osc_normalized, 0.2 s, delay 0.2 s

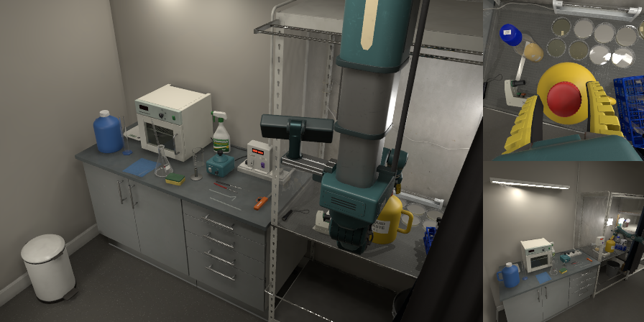R 39 -623 245, 17 -34 -93, -90 -44 0, 74. Base. Camera -304 1067 1369, 47 -72 -51, -84 -54 -1

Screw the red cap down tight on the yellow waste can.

[0.002, 0.001, -0.001, 0.000, 0.002, 0.514, -0.61, 0.000, 0.000, 0.000]
